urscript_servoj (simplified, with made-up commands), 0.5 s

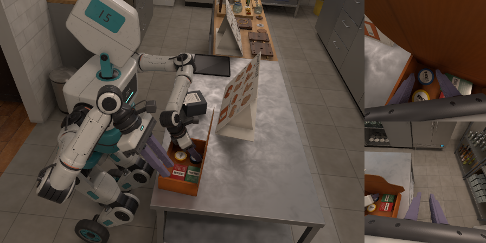R joints 116 69 -58 101 -90 113 31, 442 -400 355, 59 0 -81, -1 -100 0, 26. L joints 107 -7 -103 87 -96 93 125, 468 -42 51, 41 26 -87, 54 -84 -1, 65. Torso joints 214. Base. Camera 595 -920 1023, -16 73 -67, 96 26 5
right: servoj([2.0231, 1.2001, -1.0077, 1.7587, -1.5626, 1.9784, 0.5478])
right: rq_move(204)
left: servoj([1.8616, -0.1256, -1.7972, 1.5154, -1.6787, 1.6239, 2.1771])
left: rq_move(125)
set_torso([0.214])
set_base([0.000, 0.000, 0.0000])

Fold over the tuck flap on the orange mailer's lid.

left: servoj([2.0273, 0.1866, -1.6762, 1.7833, -1.6387, 1.6707, 1.9574])
set_base([0.000, 0.000, 0.0002])
